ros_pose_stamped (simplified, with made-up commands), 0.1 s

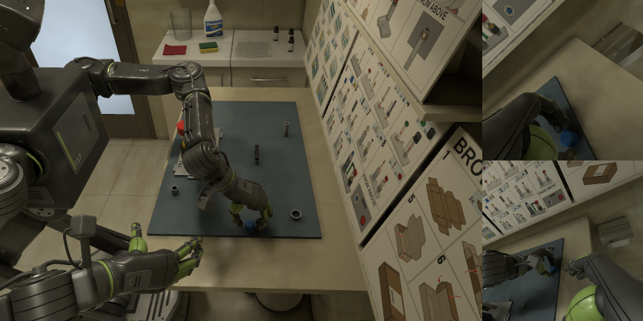R 370 -280 180, -1 89 -45, 96 -11 -25, 96, tips 15 -12 123, 21 106 124, 4 106 125, -13 107 122, -28 104 102. L 525 -136 33, 0 1 -100, -100 2 0, 31, tips 15 -23 124, 24 -69 125, 6 -69 125, -10 -41 66, -21 -39 60. Base. Camera 518 -617 674, -2 74 -67, 100 2 0
right_pose: {position: {x: 0.3698, y: -0.2797, z: 0.1800}, orientation: {x: -0.676, y: -0.518, z: -0.312, w: 0.421}}
right_gripper: {position: 0.0960}
right_thumb: {thumb_x: 0.0150, thumb_y: -0.0121, thumb_z: 0.1231}
right_index: {index_x: 0.0211, index_y: 0.1057, index_z: 0.1242}
right_middle: {middle_x: 0.0040, middle_y: 0.1063, middle_z: 0.1253}
right_ring: {ring_x: -0.0125, ring_y: 0.1067, ring_z: 0.1216}
right_little: {little_x: -0.0281, little_y: 0.1044, little_z: 0.1022}
left_pose: {position: {x: 0.5254, y: -0.1364, z: 0.0332}, orientation: {x: -0.699, y: 0.715, z: 0.001, w: 0.003}}
left_gripper: {position: 0.0306}
left_thumb: {thumb_x: 0.0151, thumb_y: -0.0231, thumb_z: 0.1242}
left_index: {index_x: 0.0238, index_y: -0.0686, index_z: 0.1254}
left_middle: {middle_x: 0.0063, middle_y: -0.0686, middle_z: 0.1252}
left_ring: {ring_x: -0.0101, ring_y: -0.0406, ring_z: 0.0664}
left_little: {little_x: -0.0212, little_y: -0.0387, little_z: 0.0599}
base: {forward: 0.0000, left: 0.0000, turn_left: 0.000}

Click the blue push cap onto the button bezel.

right_pose: {position: {x: 0.3696, y: -0.2795, z: 0.1802}, orientation: {x: -0.676, y: -0.519, z: -0.312, w: 0.420}}
right_thumb: {thumb_x: 0.0149, thumb_y: -0.0120, thumb_z: 0.1231}
left_pose: {position: {x: 0.5249, y: -0.1359, z: 0.0312}, orientation: {x: -0.699, y: 0.715, z: 0.001, w: 0.004}}
left_gripper: {position: 0.0235}
left_thumb: {thumb_x: 0.0151, thumb_y: -0.0271, thumb_z: 0.1242}
left_index: {index_x: 0.0238, index_y: -0.0636, index_z: 0.1254}
left_middle: {middle_x: 0.0063, middle_y: -0.0636, middle_z: 0.1252}
left_ring: {ring_x: -0.0101, ring_y: -0.0407, ring_z: 0.0664}
left_little: {little_x: -0.0209, little_y: -0.0386, little_z: 0.0600}
